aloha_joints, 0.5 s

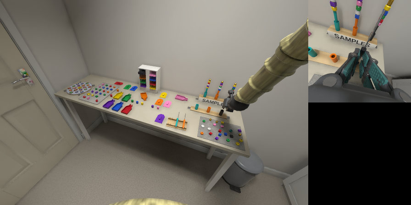R joints 137 10 -7 111 7 25 -7, 853 -392 923, 75 -18 -64, -25 -97 -1, 11. Torso joints 594. Camera 136 11 1455, 78 11 -62, 14 -99 0
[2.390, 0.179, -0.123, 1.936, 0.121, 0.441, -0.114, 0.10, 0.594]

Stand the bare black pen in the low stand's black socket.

[2.366, 0.173, -0.121, 1.934, 0.124, 0.464, -0.113, 0.00, 0.594]
